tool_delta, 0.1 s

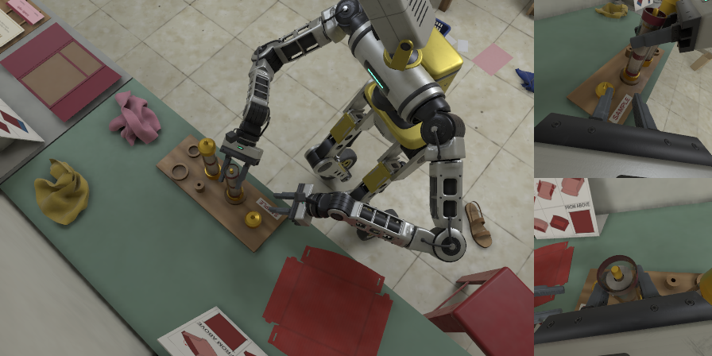R -112 1188 532, -36 54 -76, -90 0 43, 43. L 21 1219 477, -81 53 26, 30 0 95, 34. Camera 1333, 0 91 42, 100 0 0

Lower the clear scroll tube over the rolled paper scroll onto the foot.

R497500502500500500490
